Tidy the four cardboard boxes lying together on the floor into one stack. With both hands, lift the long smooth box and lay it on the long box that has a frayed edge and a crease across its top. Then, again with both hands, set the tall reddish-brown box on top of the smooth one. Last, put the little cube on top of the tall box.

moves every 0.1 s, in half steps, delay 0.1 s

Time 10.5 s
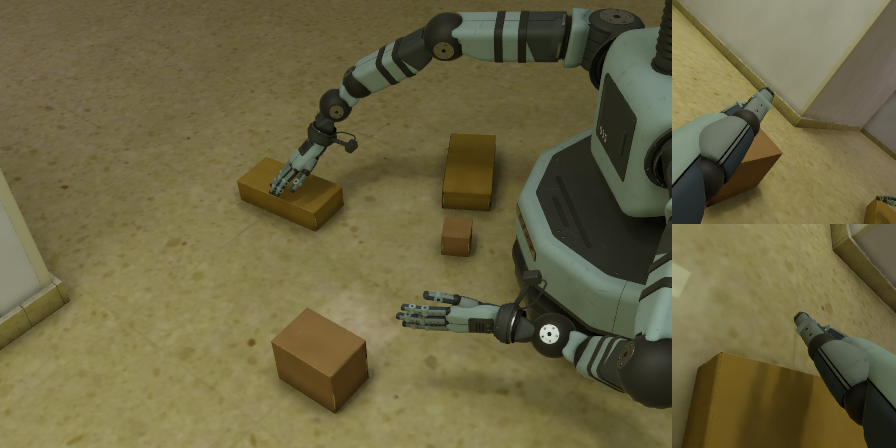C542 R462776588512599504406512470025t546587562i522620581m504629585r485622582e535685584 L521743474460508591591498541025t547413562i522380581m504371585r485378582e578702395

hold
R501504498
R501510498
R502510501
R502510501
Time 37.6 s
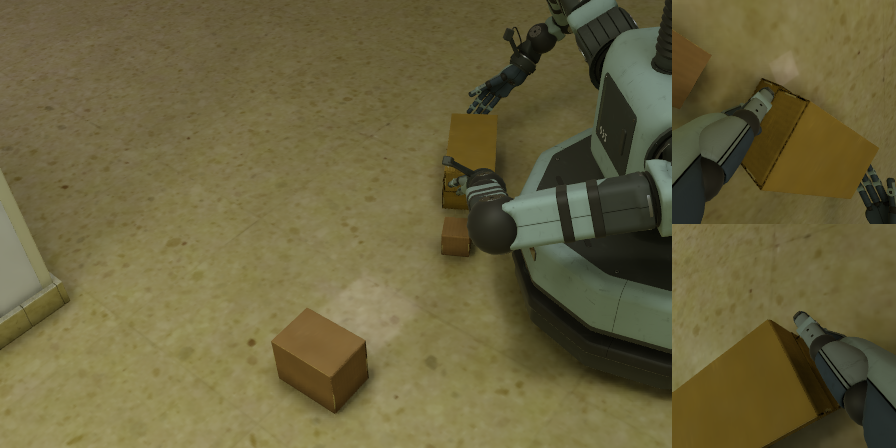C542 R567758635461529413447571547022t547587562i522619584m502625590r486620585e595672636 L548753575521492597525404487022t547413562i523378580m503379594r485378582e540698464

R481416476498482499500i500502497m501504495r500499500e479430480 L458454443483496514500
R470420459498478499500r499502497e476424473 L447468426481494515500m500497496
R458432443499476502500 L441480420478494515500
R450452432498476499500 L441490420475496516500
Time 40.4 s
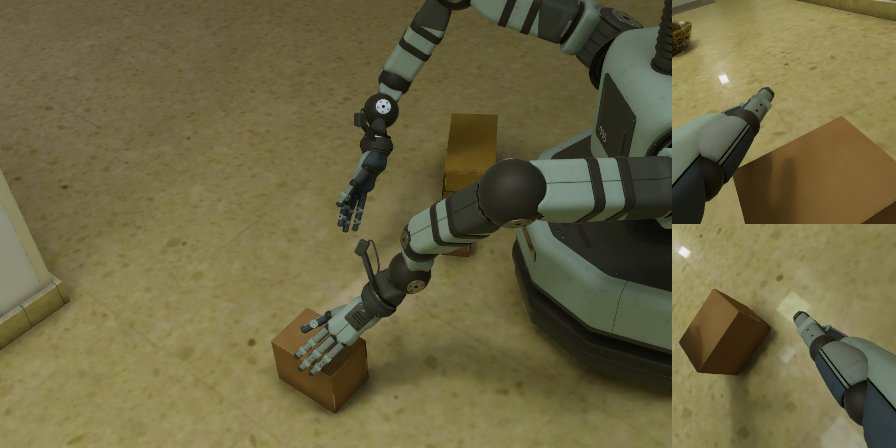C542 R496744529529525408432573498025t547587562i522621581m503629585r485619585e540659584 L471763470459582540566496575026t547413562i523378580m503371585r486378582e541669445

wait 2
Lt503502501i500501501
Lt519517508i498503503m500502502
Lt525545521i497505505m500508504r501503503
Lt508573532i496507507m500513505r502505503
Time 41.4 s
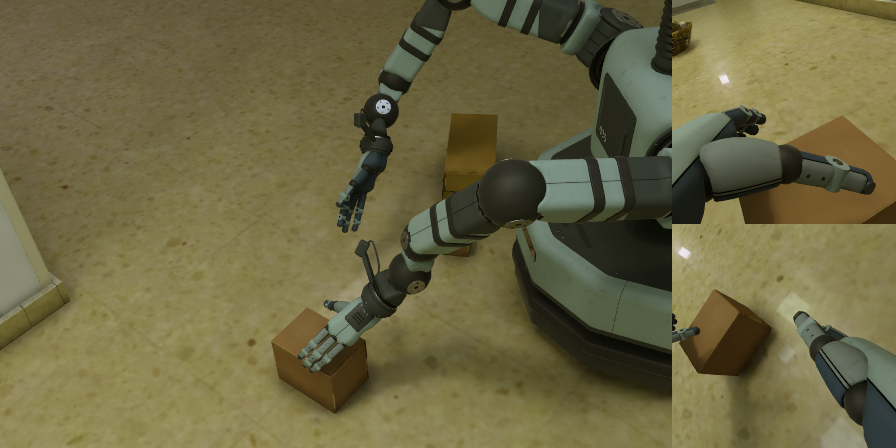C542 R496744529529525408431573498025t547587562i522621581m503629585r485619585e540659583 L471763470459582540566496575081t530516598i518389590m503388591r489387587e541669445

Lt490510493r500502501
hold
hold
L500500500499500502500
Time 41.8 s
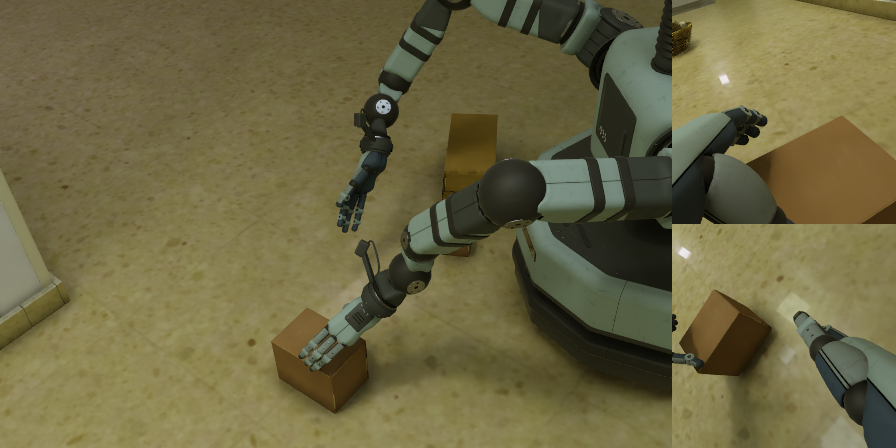C542 R496744529529525408431573498025t547587562i522621581m503629585r485619585e540659583 L471763470459582540566496575081t513531590i518390590m503390591r489389588e541669445

L499506497498498504500
L499508497
L497508496499498502500
L497508496498498504500
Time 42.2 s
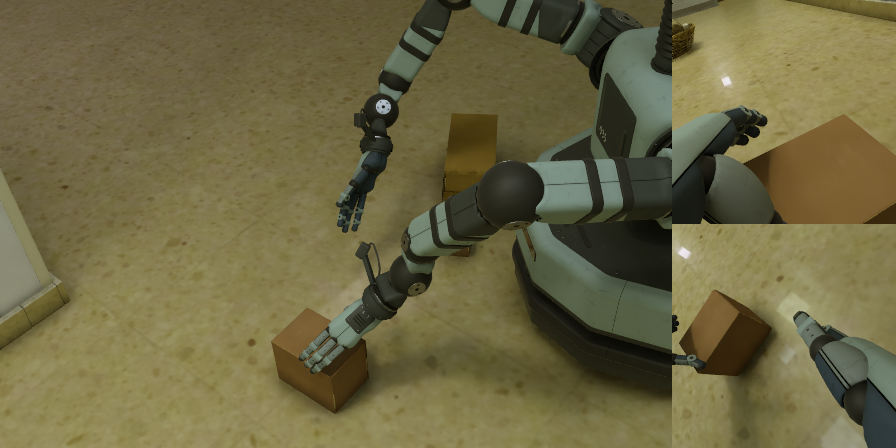C542 R496744529529525408431573498025t547587562i522621581m503629585r485619585e540659583 L471765470458582539565498576081t513531589i518390590m503390591r489389588e541671446

L499510497498498504500
L499510497499498502500
L499508497499498502500
L501508498
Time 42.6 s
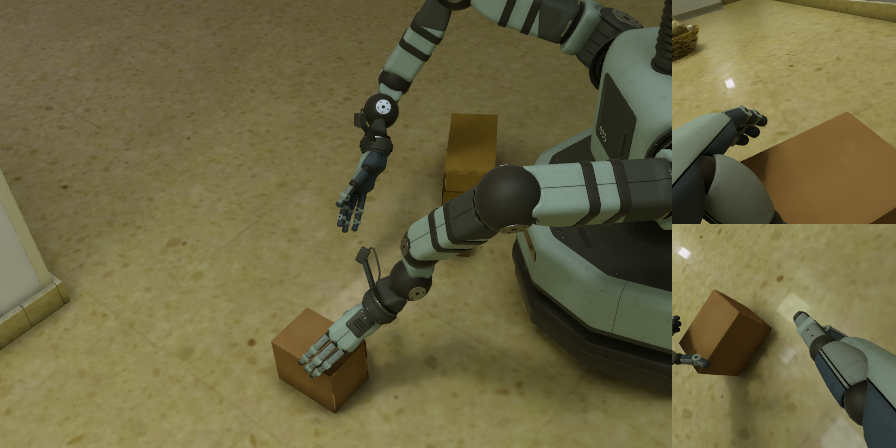C542 R496744529529525408431573499025t547587562i522621581m503629585r485619585e540659583 L471767469456582537564500577081t513531589i518390590m503390591r489389588e540673447

L500510500
L500510500
L500510500
L500510500
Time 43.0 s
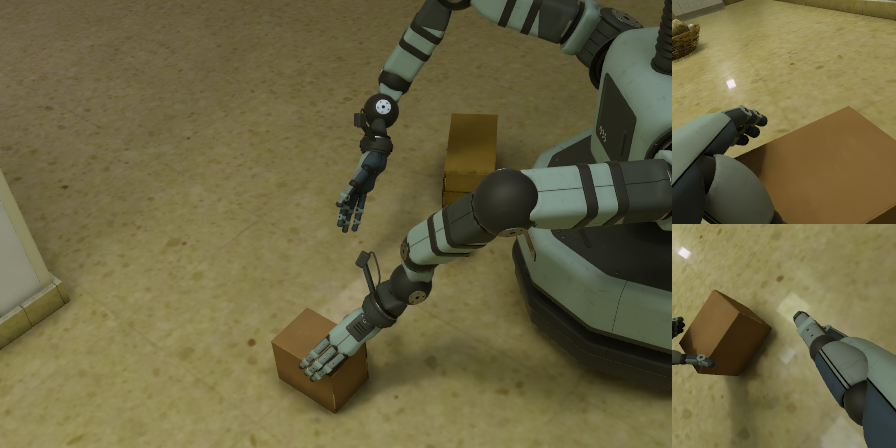C542 R496744529529525408431573498025t547587562i522621581m503629585r485619585e540659583 L471770469455582537563500577081t513531589i518390590m503390591r489389588e540676447

L500510500
L503510499
L502510501
L500508500
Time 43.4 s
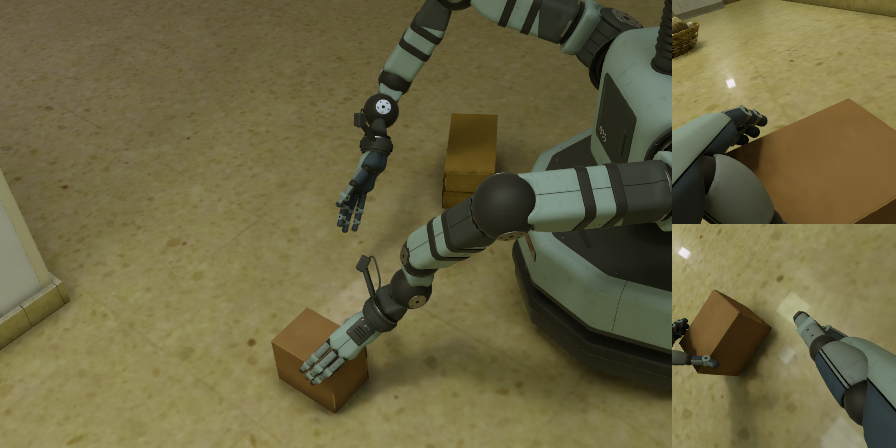C542 R496744529529525408431573498025t547587562i522621581m503629585r485619585e540659583 L471772469455582537563500577081t513531589i518390590m503390591r489389588e540678448

L500508500
L500510500
L500510500
L500498500
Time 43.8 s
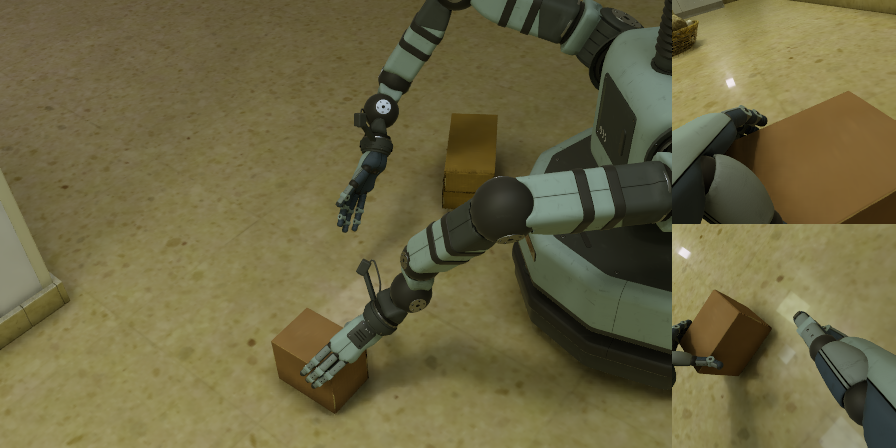C542 R496744529529525408431573498025t547587562i522621581m503629585r485619585e540659583 L470774469455581537563500577081t514532589i518390590m503390591r490388587e539679448

hold
Lt498500500r500501501
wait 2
Lt498499500
Lt500499499i500502501m500501501
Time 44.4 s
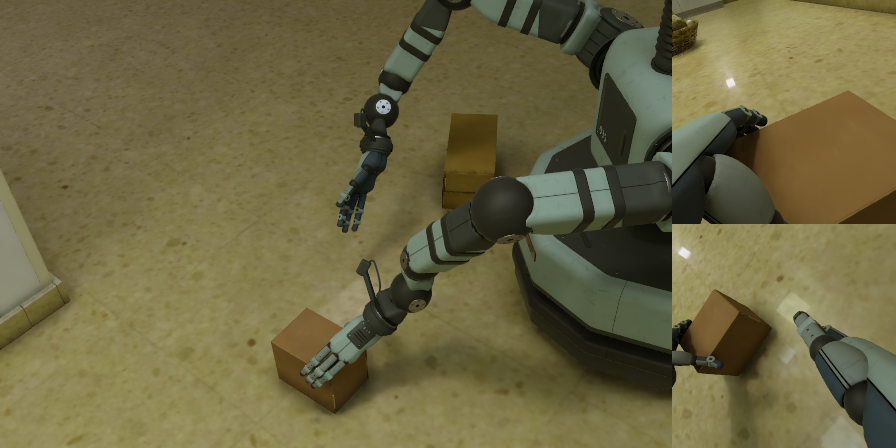C542 R496744529529525408431573498025t547587562i522621581m503629585r485619585e540659583 L470774469455582537563500577081t512532589i518390590m503390591r490389588e539679448

Li500506504m500505504
Li500509507m500508507
Lt499500501i500510508m500511508
Li500510508m500511508
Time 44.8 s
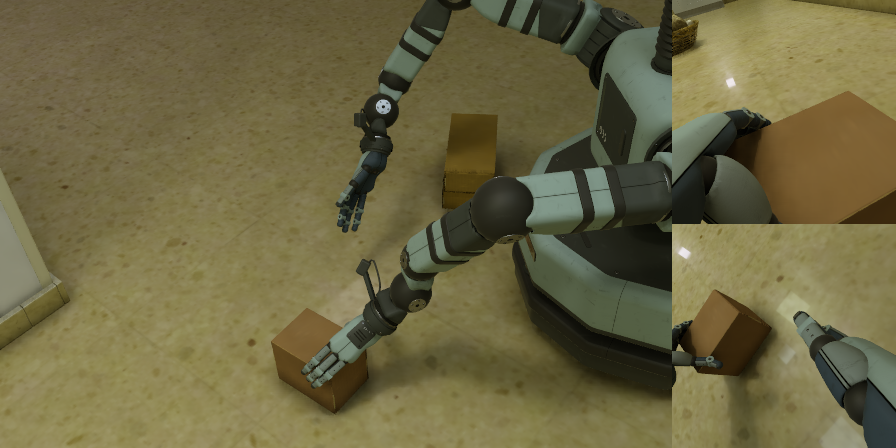C542 R496744529529525408431573498025t547587562i522621581m503629585r485619585e540659583 L470774469455582536563500577081t513531588i518397596m503397598r490389588e539679448

Li500499499m500512507
Lm500511505
Lt499498501i499507503m500500499r500501500
Lt499495503i499510505m500501499r500501501
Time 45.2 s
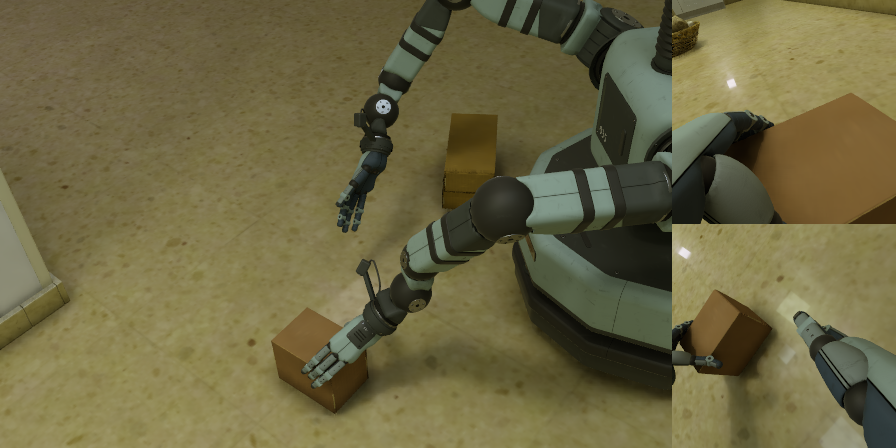C542 R496744529529525408431573498025t547587562i522621581m503629585r485619585e540659583 L470774468455582536563501578081t513531589i518398596m504404602r490389588e539679448

Lt499493505i499511506m500502499r500502501
L502500501t499492506m500504501r500501501
Li500508504m500504501r500501501
Lt498495503r500501501
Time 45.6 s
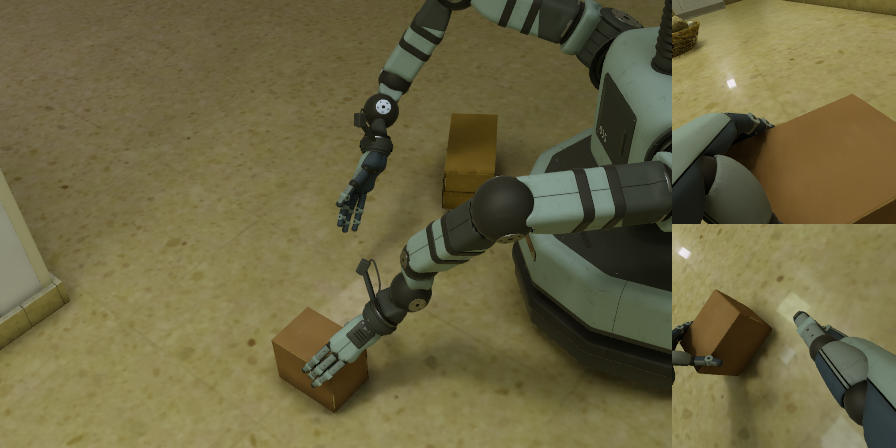C542 R496744529529525408431573498025t547587562i522621581m503629585r485619585e540659583 L470773469455581536563501578081t514528592i518401599m504404602r490391589e539679448

hold
hold
L504502502500504500500
L506502501500510500500r500501501
L509502500501516498500
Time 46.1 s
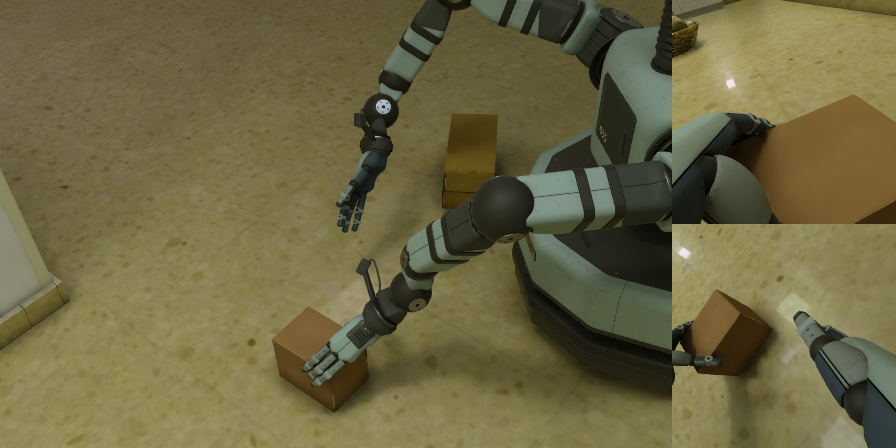C542 R496744529529525408431573498025t547587562i522621581m503629585r485619585e540659584 L471773469455581537565501576081t513529591i519402599m504405602r490392590e540678447

L513500498501522498500
L513500498500528500500m500504501r500502501
L513502498500530500500
L512502499500528500500
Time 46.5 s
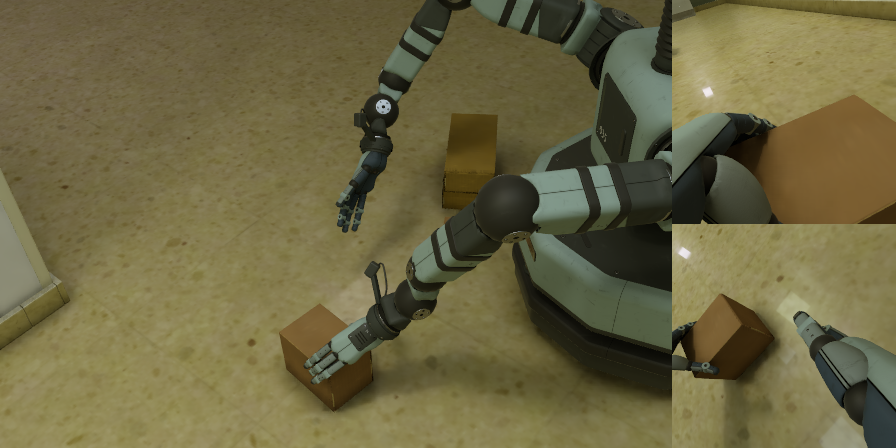C542 R496744529529525408431573498025t547587562i522621581m503629585r485619585e540659584 L473773469463582544577500564081t513529591i518402599m504405602r490393591e541675444

L510500499500522500500
L505500498500514500500
Lt499496502i499505502
hold
